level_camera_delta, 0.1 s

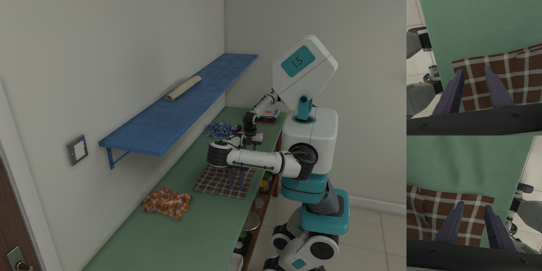R 220 946 1572, -1 100 0, 95 1 -30, 40. L 125 944 1330, -1 100 0, -93 -1 36, 40. Base. Camera 999, -2 44 90, 100 4 0

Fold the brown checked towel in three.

R514504496499506499500 L520506492500500499500 B500500500
